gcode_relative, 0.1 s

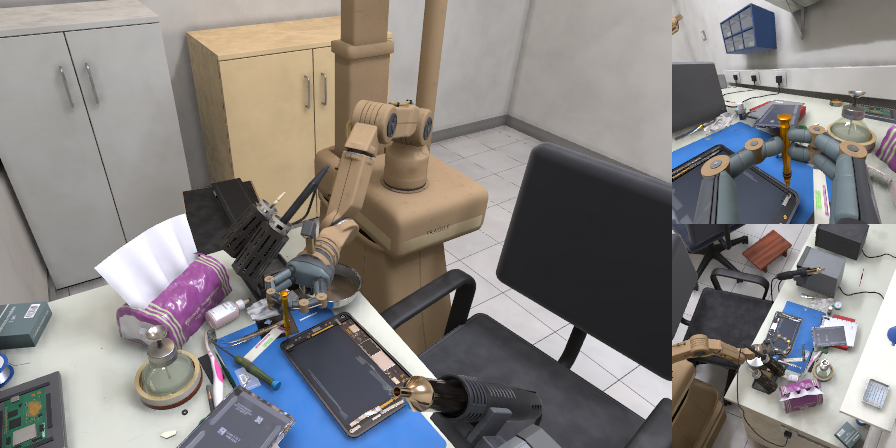R 404 -473 843, 64 -77 1, -77 -64 -1, 2, tips 0 -7 107, 10 9 110, -10 9 110. Camera 892 -659 1337, -73 40 -55, 49 87 0

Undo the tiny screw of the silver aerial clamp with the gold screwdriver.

G91 G1 X-0.1 Y-0.3 Z2.8 A0.0 B0.0 C0.0 S0.0
